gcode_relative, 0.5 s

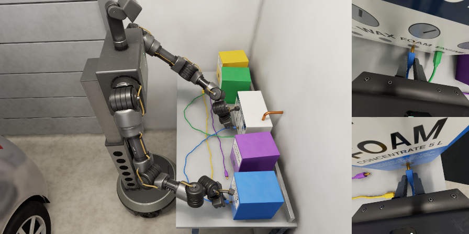R 492 -506 59, 46 -1 -89, -3 -100 0, 17. L 631 -34 58, 46 -2 -89, -6 -100 -1, 17. Base. Camera 277 -959 1234, 0 66 -75, 100 -5 -4

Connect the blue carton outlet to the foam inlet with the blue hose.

T1 G91 G1 X33.3 Y-0.8 Z-0.2 A0.0 B0.0 C0.0 S0.0
T2 G91 G1 X32.0 Y-1.9 Z-0.6 A0.0 B0.0 C0.0 S0.0
M100 (base) -0.8 0.0 0.0
